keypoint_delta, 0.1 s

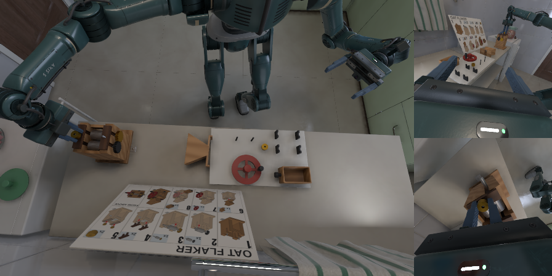R -425 563 182, 1 100 0, 39 0 92, 22. L 422 548 349, -87 7 -48, -47 10 87, 110. Base. Camera 739, -2 96 29, 100 2 0

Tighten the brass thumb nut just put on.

R500500499488500518513500484 L500500500 B500500500
